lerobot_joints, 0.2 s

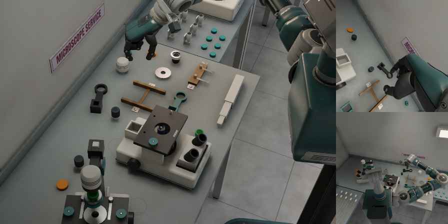R joints 102 70 -91 116 76 -67 38, 526 -229 231, -1 0 -100, 98 21 -1, 23, tips 15 21 124, 15 74 126, 6 43 74, -10 40 66, -22 39 60. Torso joints 639. Base. Camera 385 862 1186, 3 -68 -73, -99 -9 5
{"j1.pos": 101.9, "j2.pos": 69.9, "j3.pos": -91.4, "j4.pos": 115.8, "j5.pos": 76.5, "j6.pos": -67.1, "j7.pos": 37.6, "grip.pos": 24, "thumb_x.pos": 15.3, "thumb_y.pos": 20.8, "thumb_z.pos": 124.3, "index_x.pos": 15.4, "index_y.pos": 73.5, "index_z.pos": 125.7, "middle_x.pos": 6.4, "middle_y.pos": 43.4, "middle_z.pos": 74.0, "ring_x.pos": -9.5, "ring_y.pos": 40.0, "ring_z.pos": 66.4, "little_x.pos": -21.7, "little_y.pos": 39.4, "little_z.pos": 59.6, "t1.pos": 639.0, "forward.pos": 0.0, "left.pos": 0.0, "turn_left.pos": 0.0}

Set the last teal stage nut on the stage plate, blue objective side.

{"j1.pos": 101.3, "j2.pos": 73.6, "j3.pos": -93.4, "j4.pos": 110.7, "j5.pos": 76.5, "j6.pos": -64.0, "j7.pos": 32.3, "grip.pos": 24, "thumb_x.pos": 15.5, "thumb_y.pos": 20.6, "thumb_z.pos": 124.4, "index_x.pos": 15.3, "index_y.pos": 73.6, "index_z.pos": 125.7, "middle_x.pos": 6.0, "middle_y.pos": 43.3, "middle_z.pos": 73.7, "ring_x.pos": -9.5, "ring_y.pos": 40.0, "ring_z.pos": 66.5, "little_x.pos": -20.8, "little_y.pos": 39.8, "little_z.pos": 58.8, "t1.pos": 637.7, "forward.pos": 0.1, "left.pos": -0.1, "turn_left.pos": 0.0}
